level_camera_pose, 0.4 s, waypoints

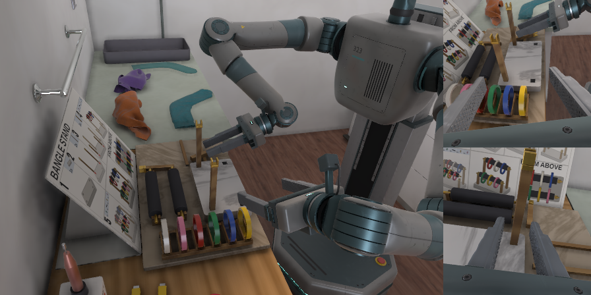R -16 573 850, -90 36 -23, -25 0 97, 40. L 113 464 532, -39 47 80, 90 0 44, 100. Base. Camera 682, 2 56 83, 100 -4 0
R496643462410536477475500597040 L528616383461547580590500544100 B500500500

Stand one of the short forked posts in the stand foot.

R497612463434574484478501598040 L528616383461547579590500544100
